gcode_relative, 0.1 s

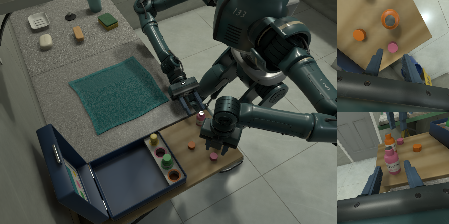R 322 195 38, -8 97 -24, 100 9 1, 46. L 339 377 66, -1 0 -100, -72 70 0, 40. Base. Camera 632 701 837, -22 -54 -81, -93 38 0

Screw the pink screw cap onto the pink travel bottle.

T1 G91 G1 X-0.8 Y9.2 Z-0.9 A-0.2 B0.1 C0.0 S45.8
T2 G91 G1 X0.1 Y-0.1 Z-12.0
